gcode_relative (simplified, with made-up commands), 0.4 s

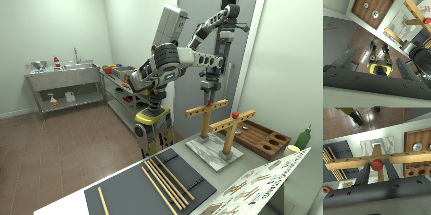R 386 -36 280, 0 0 -100, 30 95 0, 40. L 380 136 501, 0 0 -100, 0 -100 0, 110. Base. Camera 604 -780 602, -52 73 -44, 81 58 0

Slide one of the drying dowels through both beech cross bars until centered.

T1 G91 G1 X-7.6 Y-4.6 Z38.0
